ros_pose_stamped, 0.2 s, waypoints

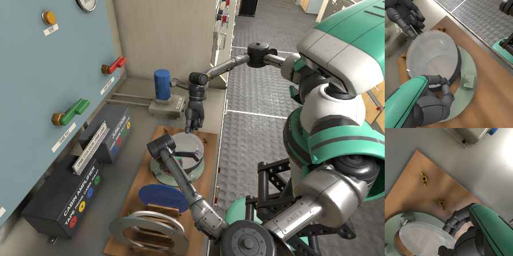R 474 -56 76, -5 90 -43, 2 -42 -91, 22, tips 15 28 124, 23 65 125, 6 66 125, -10 40 66, -21 39 60. L 473 157 45, -2 28 -96, -5 96 28, 0, tips 33 -78 94, 28 -111 121, 6 -40 64, -10 -38 59, -22 -38 54. Base. Camera 325 604 722, 14 -72 -68, -97 -23 4
right_pose: {position: {x: 0.4740, y: -0.0557, z: 0.0761}, orientation: {x: -0.844, y: -0.022, z: 0.018, w: 0.536}}
right_gripper: {position: 0.0224}
right_thumb: {thumb_x: 0.0151, thumb_y: 0.0281, thumb_z: 0.1242}
right_index: {index_x: 0.0231, index_y: 0.0655, index_z: 0.1253}
right_middle: {middle_x: 0.0061, middle_y: 0.0655, middle_z: 0.1253}
right_ring: {ring_x: -0.0095, ring_y: 0.0400, ring_z: 0.0663}
right_little: {little_x: -0.0215, little_y: 0.0391, little_z: 0.0597}
left_pose: {position: {x: 0.4733, y: 0.1572, z: 0.0447}, orientation: {x: 0.027, y: -0.990, z: -0.140, w: 0.008}}
left_gripper: {position: 0.0000}
left_thumb: {thumb_x: 0.0330, thumb_y: -0.0779, thumb_z: 0.0940}
left_index: {index_x: 0.0285, index_y: -0.1108, index_z: 0.1214}
left_middle: {middle_x: 0.0056, middle_y: -0.0403, middle_z: 0.0640}
left_ring: {ring_x: -0.0098, ring_y: -0.0379, ring_z: 0.0586}
left_little: {little_x: -0.0219, little_y: -0.0379, little_z: 0.0542}
base: {forward: 0.0000, left: 0.0000, turn_left: 0.000}

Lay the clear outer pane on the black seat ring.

right_pose: {position: {x: 0.4741, y: -0.0558, z: 0.0760}, orientation: {x: -0.844, y: -0.022, z: 0.018, w: 0.536}}
right_gripper: {position: 0.0221}
right_thumb: {thumb_x: 0.0154, thumb_y: 0.0284, thumb_z: 0.1243}
right_index: {index_x: 0.0237, index_y: 0.0654, index_z: 0.1251}
right_middle: {middle_x: 0.0061, middle_y: 0.0657, middle_z: 0.1253}
right_ring: {ring_x: -0.0095, ring_y: 0.0400, ring_z: 0.0664}
right_little: {little_x: -0.0213, little_y: 0.0392, little_z: 0.0597}
left_pose: {position: {x: 0.4732, y: 0.1562, z: 0.0443}, orientation: {x: 0.027, y: -0.990, z: -0.140, w: 0.008}}
left_thumb: {thumb_x: 0.0328, thumb_y: -0.0781, thumb_z: 0.0947}
left_index: {index_x: 0.0295, index_y: -0.1137, index_z: 0.1204}
left_middle: {middle_x: 0.0056, middle_y: -0.0402, middle_z: 0.0644}
left_ring: {ring_x: -0.0099, ring_y: -0.0373, ring_z: 0.0592}
left_little: {little_x: -0.0217, little_y: -0.0379, little_z: 0.0543}
base: {forward: 0.0000, left: 0.0001, turn_left: 0.000}
